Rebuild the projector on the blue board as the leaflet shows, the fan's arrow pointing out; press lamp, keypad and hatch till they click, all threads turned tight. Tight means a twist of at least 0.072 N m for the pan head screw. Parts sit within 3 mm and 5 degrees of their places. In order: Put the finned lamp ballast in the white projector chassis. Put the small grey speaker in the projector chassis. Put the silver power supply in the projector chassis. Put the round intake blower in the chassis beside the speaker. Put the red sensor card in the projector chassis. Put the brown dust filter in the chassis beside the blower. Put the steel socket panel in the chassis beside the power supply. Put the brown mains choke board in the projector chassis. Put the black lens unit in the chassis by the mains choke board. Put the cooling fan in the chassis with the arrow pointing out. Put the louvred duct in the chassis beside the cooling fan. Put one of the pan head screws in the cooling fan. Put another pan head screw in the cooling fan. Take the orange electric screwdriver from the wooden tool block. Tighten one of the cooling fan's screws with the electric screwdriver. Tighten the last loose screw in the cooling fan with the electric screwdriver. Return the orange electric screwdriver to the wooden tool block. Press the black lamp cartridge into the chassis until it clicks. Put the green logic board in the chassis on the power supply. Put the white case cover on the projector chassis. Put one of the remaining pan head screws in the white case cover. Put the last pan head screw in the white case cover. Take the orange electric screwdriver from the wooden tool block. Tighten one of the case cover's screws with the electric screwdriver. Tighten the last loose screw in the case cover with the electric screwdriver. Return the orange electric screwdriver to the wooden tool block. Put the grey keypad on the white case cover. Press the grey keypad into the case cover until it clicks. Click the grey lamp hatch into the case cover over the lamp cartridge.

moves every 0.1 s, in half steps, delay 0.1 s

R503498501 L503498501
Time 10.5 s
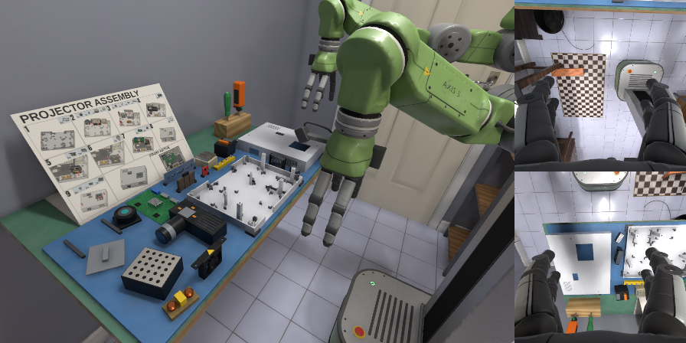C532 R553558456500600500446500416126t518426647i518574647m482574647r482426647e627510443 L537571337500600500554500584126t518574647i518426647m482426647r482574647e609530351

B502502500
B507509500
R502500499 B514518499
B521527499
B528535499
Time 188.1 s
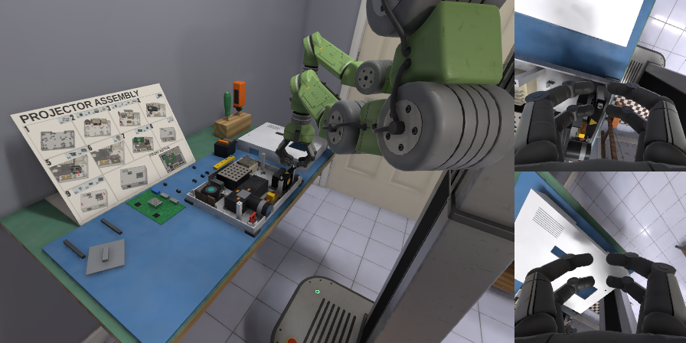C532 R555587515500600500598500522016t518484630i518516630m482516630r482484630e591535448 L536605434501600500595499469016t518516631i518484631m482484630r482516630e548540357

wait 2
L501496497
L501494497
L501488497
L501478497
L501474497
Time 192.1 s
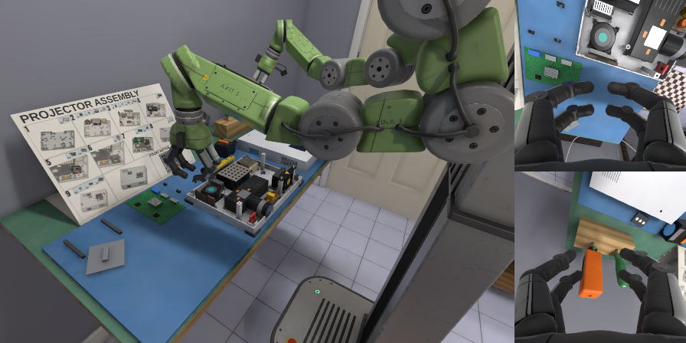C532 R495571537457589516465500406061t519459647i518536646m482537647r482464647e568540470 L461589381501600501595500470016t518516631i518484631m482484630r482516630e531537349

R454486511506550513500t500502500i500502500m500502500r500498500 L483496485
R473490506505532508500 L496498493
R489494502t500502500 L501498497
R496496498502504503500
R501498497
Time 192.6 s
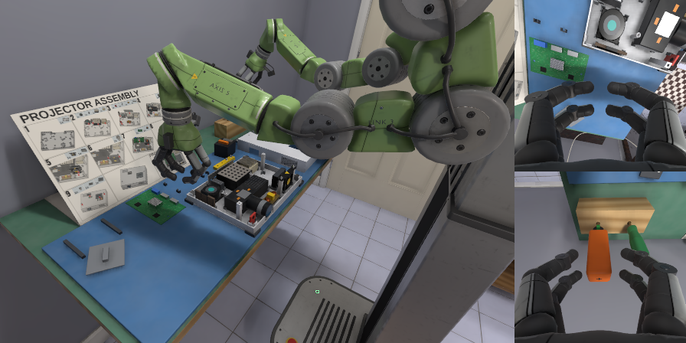C532 R490569539457586527446499416060t519461647i518538646m482538646r482462647e565541467 L459588380500600500595500470016t518516631i518484631m482484630r482516630e530536349

hold
R501498497502500499500
hold
R501500497
R500502500
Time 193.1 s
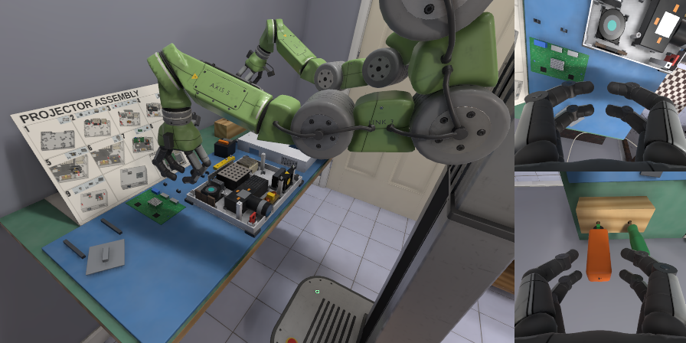C532 R490569539458586527446500416060t519462647i518538646m482538647r482462647e565541467 L459588380500600500595500470016t518516631i518484631m482484630r482516630e530536349

R495510503499500498500
R488518508501500497500
R487526509
R484528508
R485530507
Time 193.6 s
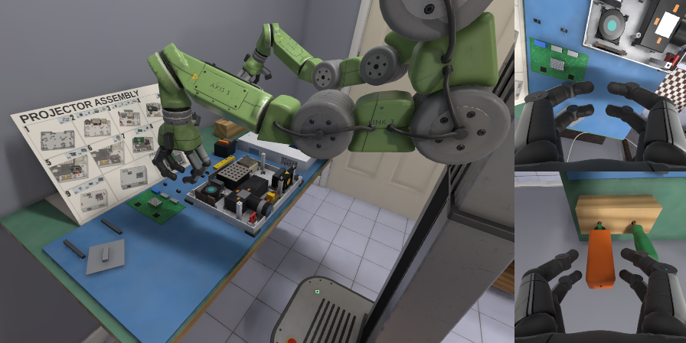C532 R487575542459587527446501416060t519462647i518538646m482538647r482462647e563540469 L459588380500600500595500470016t518516631i518484631m482484630r482516630e530536349

R487528506500500500500
R491522504
R494514502
R497506499
hold
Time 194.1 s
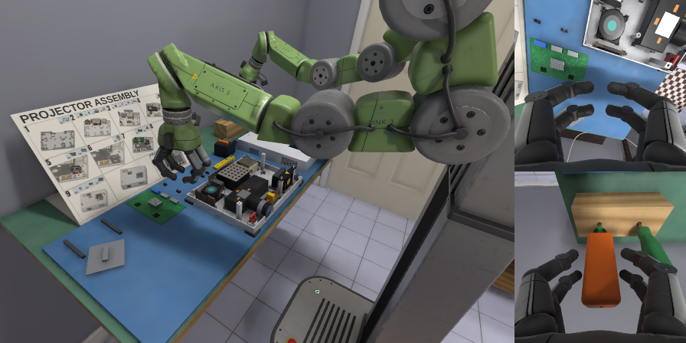C532 R484581544459587527446501416060t519462647i518538646m482538647r482462647e561540470 L459588380500600500595500470016t518516631i518484631m482484630r482516630e530536349

R501498497
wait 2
Rt500506500i500495500m500494500r500506500
Rt500511500i500489500m500489500r500511500
Rt500512500i500488500m500488500r500512500
Rt500502500i500498500m500498500r500502500
Rt500509498i500487497m500487497r500513497
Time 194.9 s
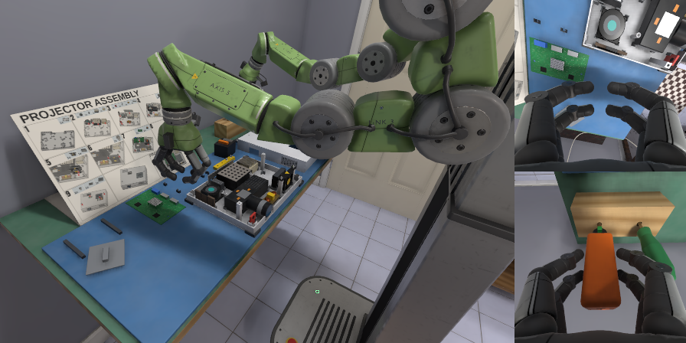C532 R484581544459587527446501416040t519472647i518528647m482528647r482472647e561540470 L459588380500600500595500470016t518516631i518484631m482484630r482516630e530536349

Rt500520493i500471489m500471489r500529489
Rt500531487i500458479m500458479r500543479
Rt500530487i500458479m500458479r500543478
hold
Rm500459479
R499494496
R501492497r500541479
R501482497
